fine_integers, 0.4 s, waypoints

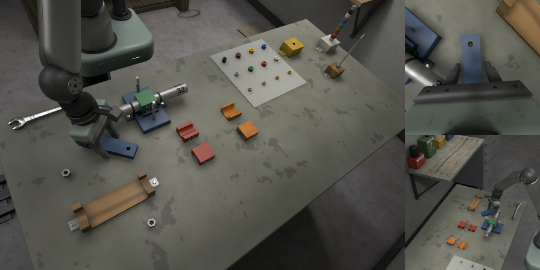R 495 -124 17, 21 21 -96, 72 -70 0, 58. Camera 861 -184 631, -37 41 -83, 54 82 17
49472,-12419,1670,-27615,-11669,-4167,5755

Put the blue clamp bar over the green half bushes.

49476,-12407,1703,-27617,-11673,-4168,2955
